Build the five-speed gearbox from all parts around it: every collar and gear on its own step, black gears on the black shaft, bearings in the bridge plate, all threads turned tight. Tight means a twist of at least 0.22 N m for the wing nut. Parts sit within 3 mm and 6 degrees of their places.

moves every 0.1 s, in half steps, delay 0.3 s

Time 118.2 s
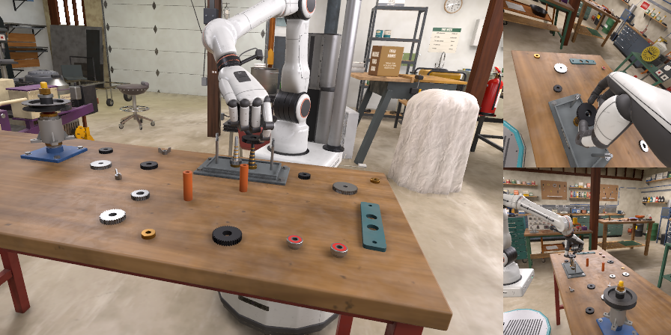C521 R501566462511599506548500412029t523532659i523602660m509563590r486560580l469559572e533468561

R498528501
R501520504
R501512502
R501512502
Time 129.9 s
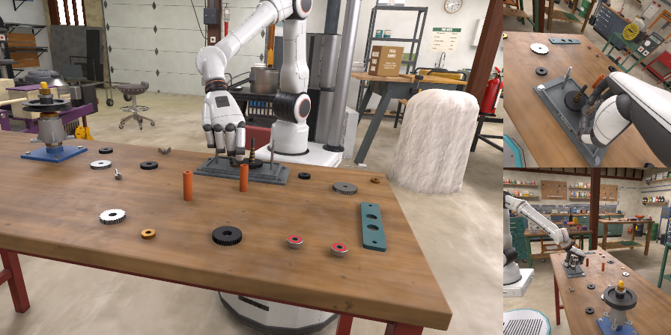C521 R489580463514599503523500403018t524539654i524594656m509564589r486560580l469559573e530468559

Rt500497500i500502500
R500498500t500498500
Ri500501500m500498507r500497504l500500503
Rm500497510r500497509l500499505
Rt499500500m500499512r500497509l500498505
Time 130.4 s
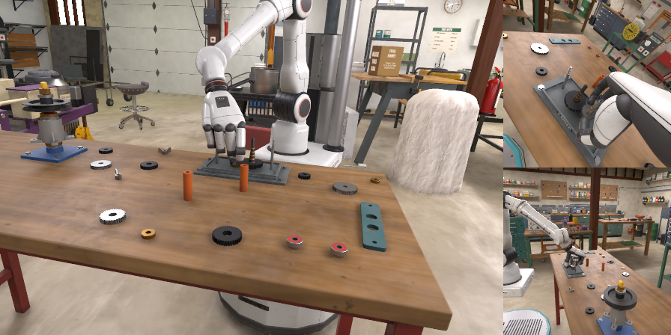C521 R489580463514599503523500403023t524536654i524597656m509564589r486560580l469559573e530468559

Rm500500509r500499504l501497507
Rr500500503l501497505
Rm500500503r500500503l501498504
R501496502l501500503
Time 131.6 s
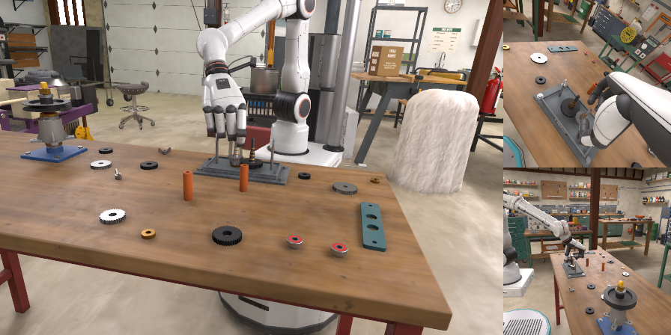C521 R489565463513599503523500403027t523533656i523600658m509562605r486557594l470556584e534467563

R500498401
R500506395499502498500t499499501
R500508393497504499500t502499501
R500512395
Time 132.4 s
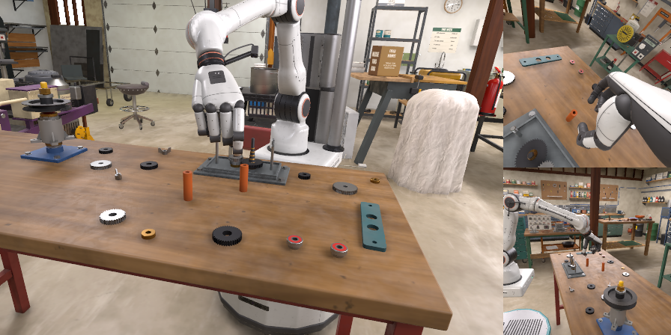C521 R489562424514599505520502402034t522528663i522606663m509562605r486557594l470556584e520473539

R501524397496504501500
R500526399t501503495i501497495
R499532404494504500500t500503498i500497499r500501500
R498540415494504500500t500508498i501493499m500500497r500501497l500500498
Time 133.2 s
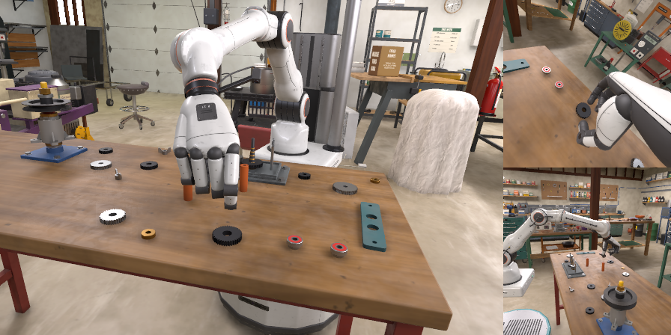C521 R490574384514599504516502401025t522534660i523600661m509562603r486557592l470556583e511494507

Ri499507500
Rr500500503l500500503
Rt500497500r500500501l500500501
hold
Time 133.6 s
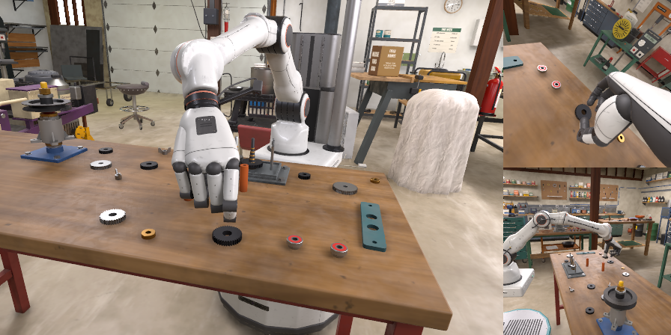C521 R489577382514599503515501401026t523533657i523600659m509561605r486557593l470555584e511495506

R499500503
hold
hold
R499498503
hold
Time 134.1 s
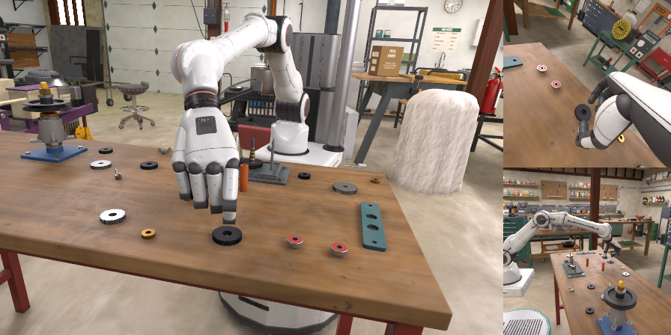C521 R489577382513599502515500401030t523530657i523603659m509562606r486557593l469555585e511495507

hold
R503512491
R505528482
R507542481
R504542486
R503534495
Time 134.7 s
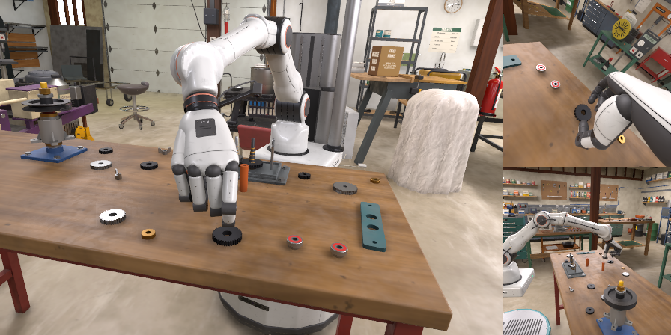C521 R490580380513599503515501401030t523530657i523603659m509562606r486557593l469555585e510498504

R500520500
R499506503
hold
hold
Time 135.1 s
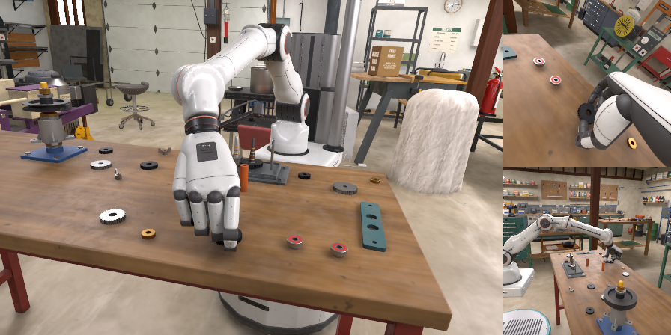C521 R490588378514599503515501401031t523530657i523603658m509562606r486557593l469555585e510501502

Rt501506498i501495498
hold
Rt500501499
Rt500506499i501495499m500500498r500500499l501500499
Rt500514497i502488496m500499495r500500496l501501496
Rt501520495i503482494
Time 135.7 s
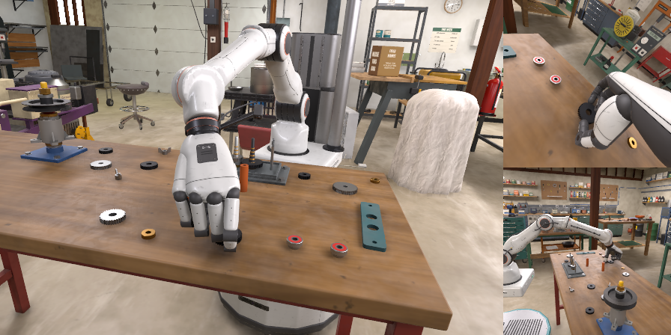C521 R490588378513599503515500401027t524532655i523600657m509562606r486557593l469555585e510501502

Rm500500495r500500496l501501496
Rt502519493i503481492m501500495r500500496l501501497
Rr500500496l501501497
Rm500500496r500501496l500501497
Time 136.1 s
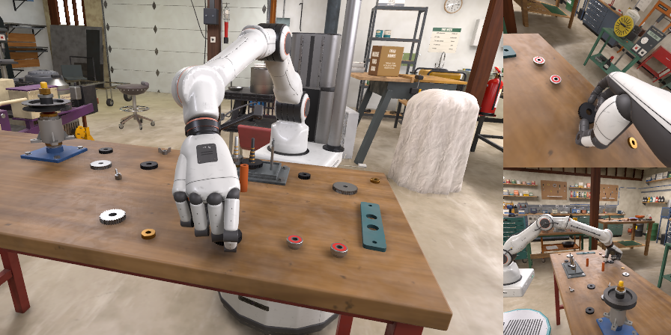C521 R490588378513599502515500401025t523534655i524600657m509561601r486557590l470556581e510501502

Rm500500496r499501496l500501497
R501494502
R501484502m500500496r499501496l500501497
R501468516
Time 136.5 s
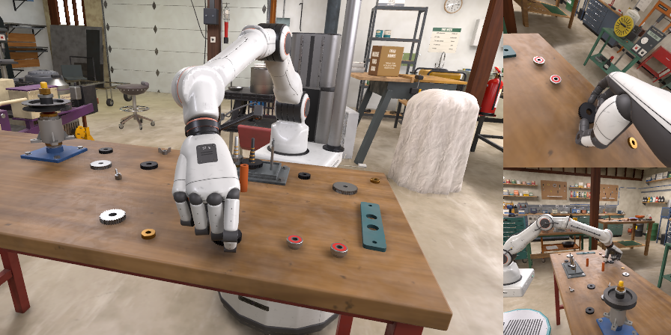C521 R490588378513599502515500401025t524534655i523600657m509561596r486558585l470558577e510501502

R504454539498496501500m500501497l500501497
R507450561498492501500m500502498r500502498
R511452581499490498500
R511456593501490497500
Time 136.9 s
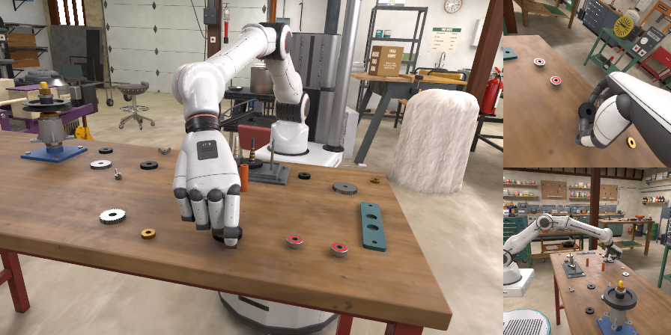C521 R490584380513599502515500401025t524534655i523600657m509561591r486559581l469559574e511496506

R513460601502488499500
R513464601504488499500
R512466599504488499500
R511468601504488499500
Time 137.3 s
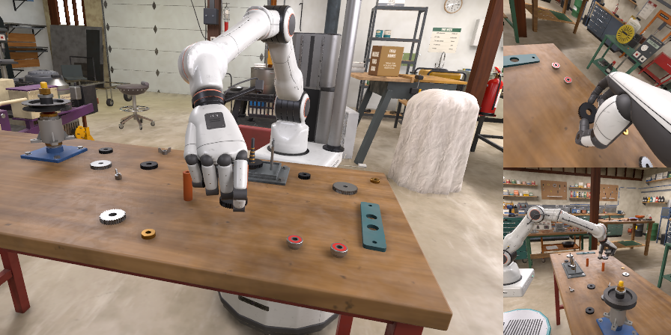C521 R492575398513599502522499402026t524534655i523600657m509563589r486560580l469559572e515483521

R515468600504488499500
R513468601504488499500
R512470599504486499500
R513474601504486499500
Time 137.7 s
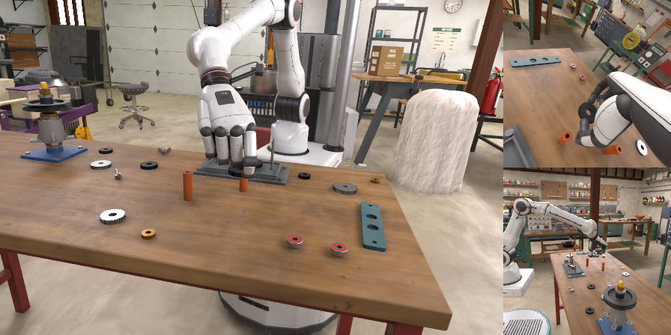C521 R495568419513599503530499405026t524534655i523600657m509563589r486560580l469559572e520474537

R514474603504488499500
R512476599504488499500
R512482597504488499500
R511492581506488498500
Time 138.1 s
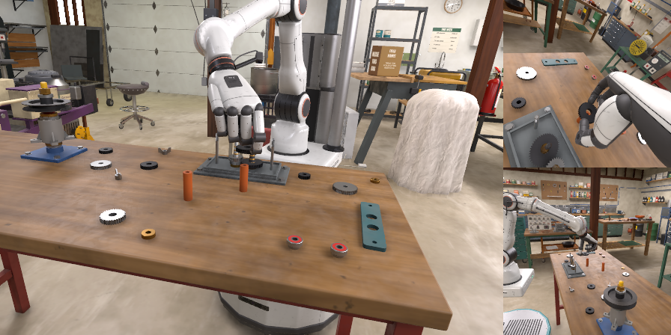C521 R498562441512599503538498408026t524534655i523600657m509563589r486560580l469559572e527469552

R507504555506490498500
R503510529
R501506510504496499500
hold
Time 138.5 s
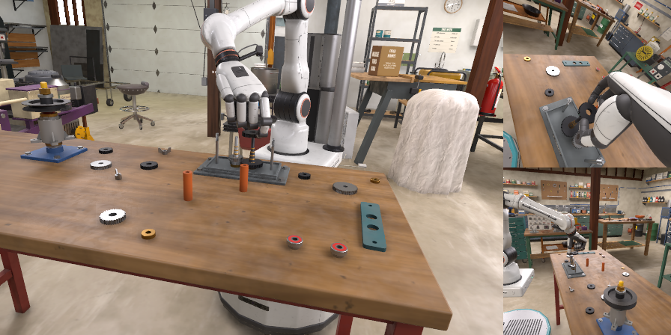C521 R500560459512599505546499411026t524534655i523600657m509563589r486560580l469559572e534468562

hold
hold
R501522502
R499548503
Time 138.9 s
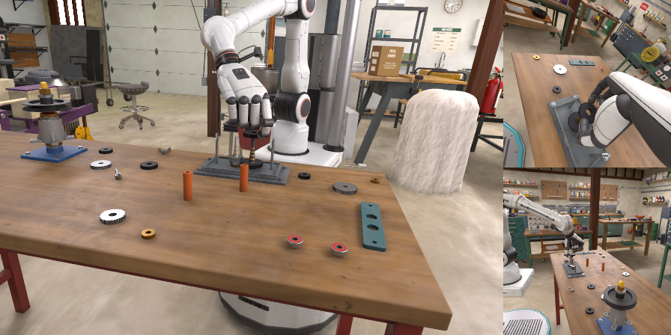C521 R501561461512599506548500412026t524534655i523600657m509563589r486560580l469559572e533468562

R499566503
R499562503
R501546502
R501528502
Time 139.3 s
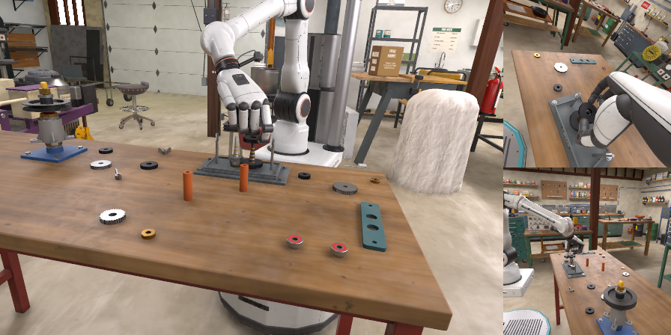C521 R501568461512599507548500412026t524534655i523600657m509563589r486560580l469559572e531468559

R501518502
R501514502
hold
hold
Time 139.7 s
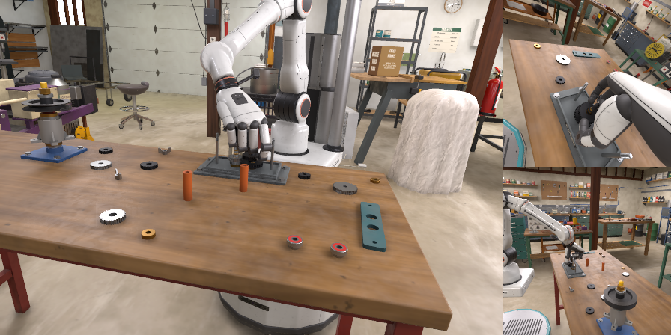C521 R501578462512599507548500412026t524534655i523600657m509563589r486560580l469559572e529468556

hold
hold
hold
Rt501510497i502490496
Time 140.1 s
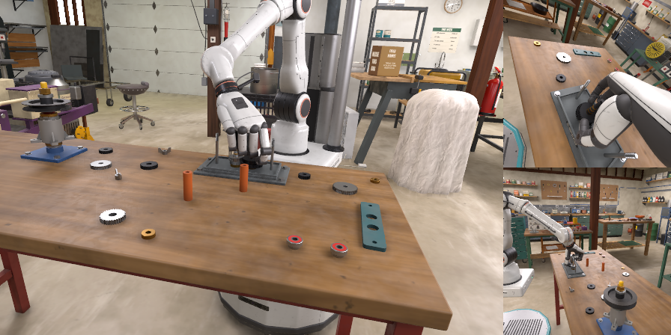C521 R501579462512599507548500412026t524534655i523600657m509563589r486560580l469559572e529468556

Rt500500499i500499500
Rt500499500i500501500
Rt500498500i500502500
Rt499498501i499502501
Rt498498503i499502503
Rt499497504i499502504
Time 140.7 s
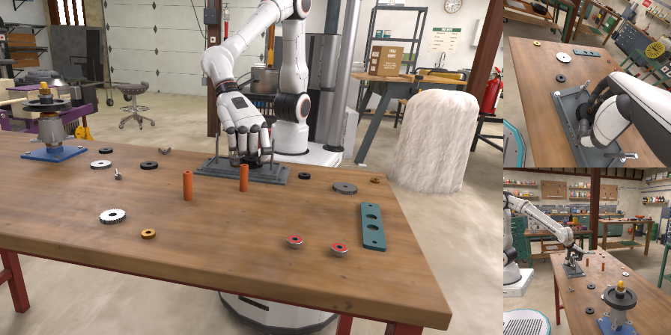C521 R501579462512599507548500412028t524533655i523601657m509563589r486560580l469559572e529468556

Ri500501502m500499502r500499502l500499502
Rt500499501m500499508r500496504
Ri500499499m500498510r500498508l501497507
Rt500501499m500499510l501498504
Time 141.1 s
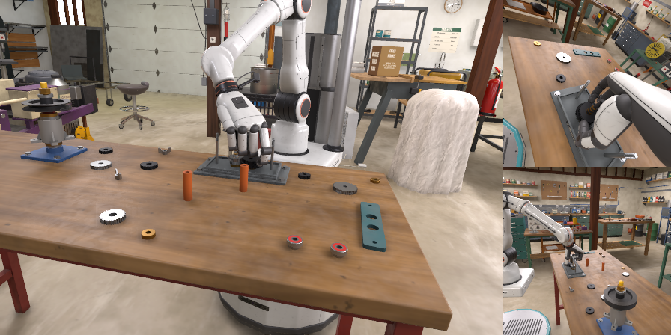C521 R501579462512599507548500412033t522529659i522604661m509563590r486560580l469559572e529468556

Rm500500507r500500505l501498508
R501492502m500500504r500500503
R501480502m500501504r500500503l501499503
R501458502r500500503l501500502
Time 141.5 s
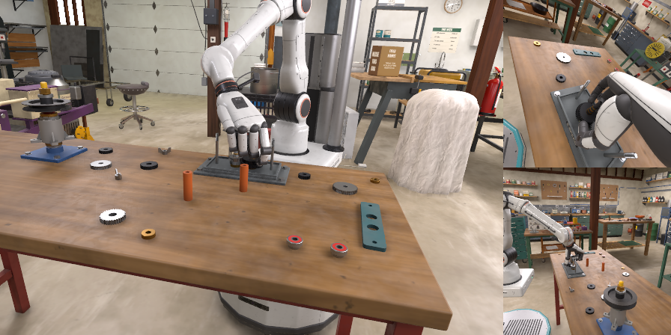C521 R501579462512599507548500412031t523530658i522603660m509561601r486557588l469556579e529468556

R501432502m500501501
R497424497500504500500t500502500i500498500m500500501r500500503l500500502
R491432492500508500500t501506499i501494499m500500498r500500499l500500499
R474456477500514500500t501510498i502490497m500500495r500500496l501500496
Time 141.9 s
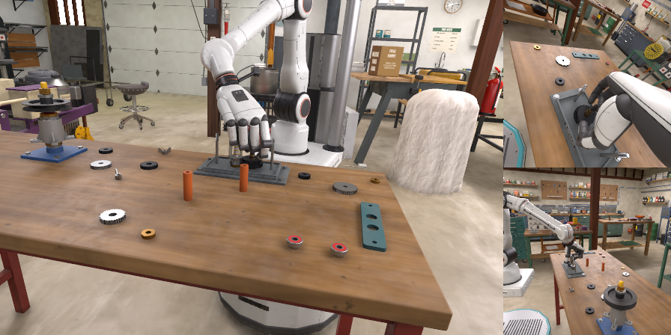C521 R501570462512599506548500412031t522530658i522603660m509562605r486557592l470555583e531468559

R452476454500520500500t500499498i500501498m500500501r500500501l500500501
R434496437502522499500t500500498i500500497m500500501r500500502l500500501
R425504427500522500500t500494500i499506500m500500504l500500503
R425510427498522501500t500497500r500500502
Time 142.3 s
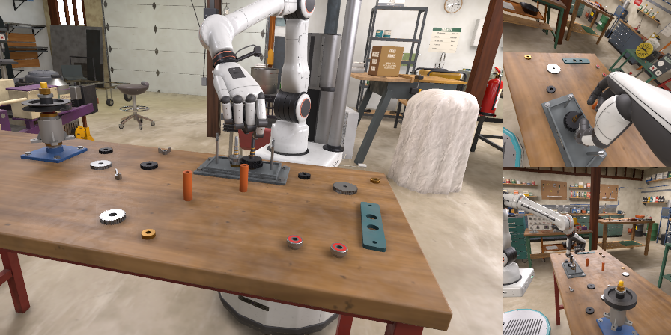C521 R495560456513599505538500408020t523537656i524596658m509562602r486557590l470555582e531468559

R425512427498524501500
R425514427498524501500
R427514427497522503500
R425516427497522503500
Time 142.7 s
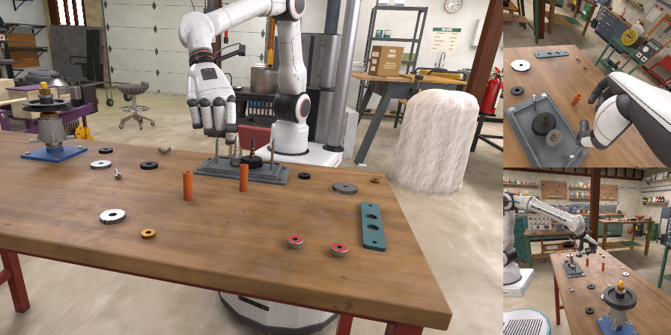C521 R479562440514599504522501403029t523532656i523602657m509562606r486557594l470555585e520471546

R427516429497524503500
R425518427497524503500
R427518429495522504500
R427520429497522503500
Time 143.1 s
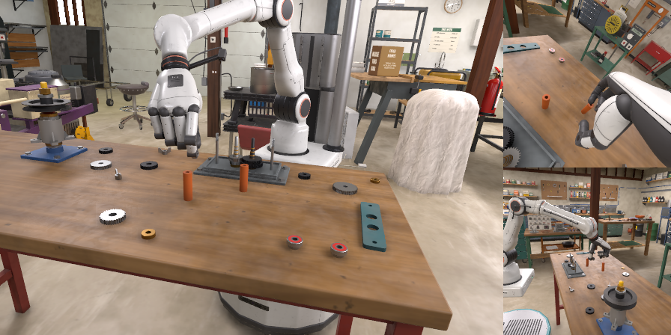C521 R463565424515599503506502400029t523531656i523602657m509562606r486557594l470555585e510478533

R427522427497524503500
R428524426497524503500
R433526433497524503500
R443528445497522503500
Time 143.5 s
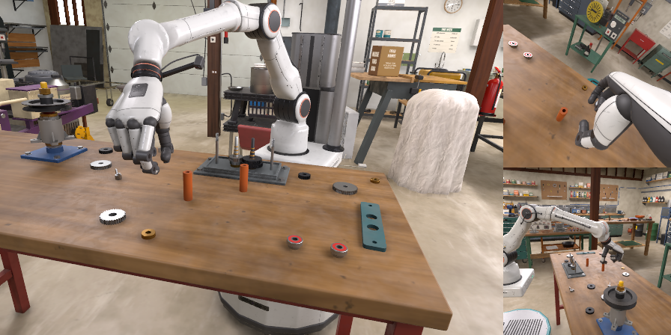C521 R447570408515599500489502401029t523531656i523602657m509562606r486557594l470555585e500489521

R461528462497518503500
R481520479497512503500
R493508492
hold
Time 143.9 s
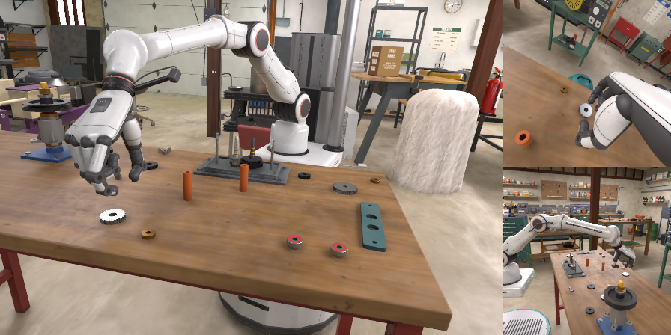C521 R435576396515599498474502404029t523531656i523602657m509562606r486557594l470555585e493501511

hold
hold
R499514490
R498528480
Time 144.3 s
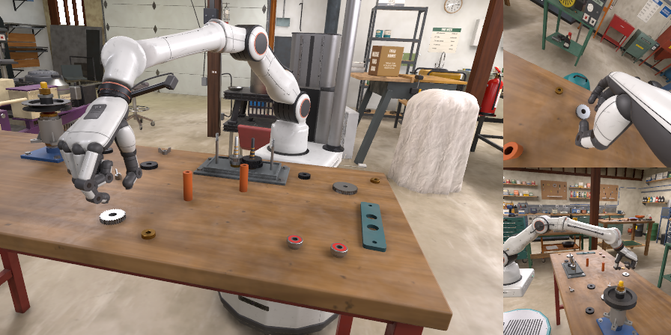C521 R434577394514599496472501404029t523531656i523602657m509562606r486557594l470555585e493502511

R497544478
R497544484498500501500
R500534494
R502520499
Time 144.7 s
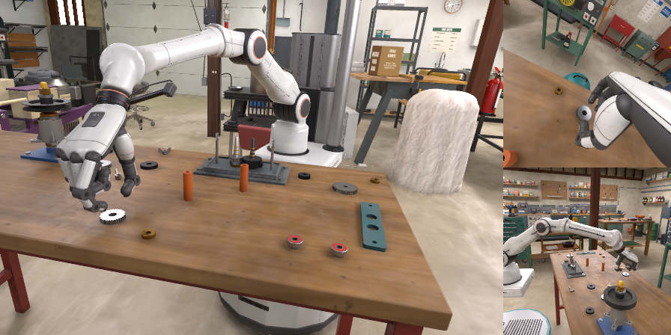C521 R433583391514599497472501404029t523531656i523602657m509562606r486557594l470555585e491506508

R501506502
hold
R501500502
Rt501506499i501497499
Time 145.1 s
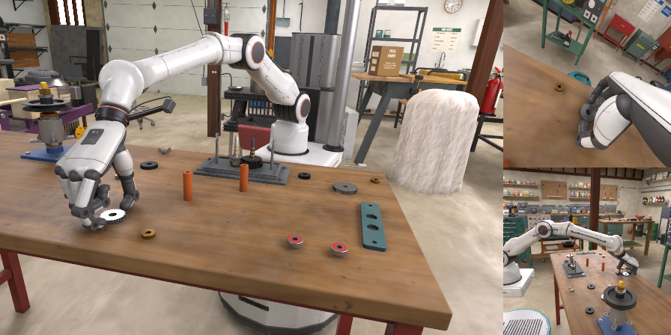C521 R433588390513599496472500404029t523531655i523602657m509562606r486557594l470555585e491508507

Rt501508499i501495499
hold
Rt500499500i500498500
Rt500504498i501494498m500500498r500500498l500500498
Rt501511496i502488495m500499495r500500496l501500496
